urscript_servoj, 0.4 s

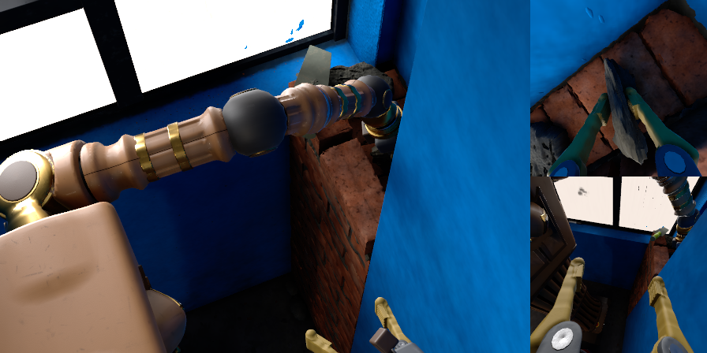R joints 146 5 -1 116 -117 72 -138, 385 -79 306, -17 89 -42, 98 10 -18, 100. L joints 106 -10 -26 62 65 -36 115, 667 245 84, 37 -15 -92, -37 -93 0, 20. Torso joints 513. Camera 183 -370 1366, 15 46 -88, 93 -37 -3
servoj([2.5484, 0.0938, -0.0192, 2.0197, -2.0497, 1.2621, -2.4049]) # right
rq_move(0) # right
servoj([1.8427, -0.1707, -0.4489, 1.0868, 1.1271, -0.6369, 1.9990]) # left
rq_move(203) # left
set_torso([0.513])

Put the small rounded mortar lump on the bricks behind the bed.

servoj([2.5468, 0.0934, -0.0188, 2.0170, -2.0499, 1.2630, -2.4034]) # right
servoj([1.8296, -0.1663, -0.4460, 1.0728, 1.1304, -0.6268, 1.9985]) # left
rq_move(103) # left
